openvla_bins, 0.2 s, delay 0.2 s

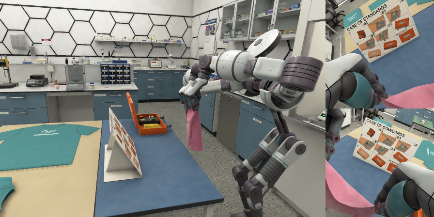R 170 -13 1366, 18 98 11, -95 20 -25, 0, tips 18 53 153, 27 66 156, 9 55 79. L 187 -3 1181, 24 90 36, 91 -34 25, 0, tips 13 -60 150, 32 -56 153, 9 -56 79. Base. Camera 1445, 3 -96 -28

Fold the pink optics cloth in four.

138 124 129 141 117 117 0 128 128 128 128 128 128 128 128 128 146 134 131 132 151 133 0 128 128 128 128 128 128 128 128 128 128 128 128
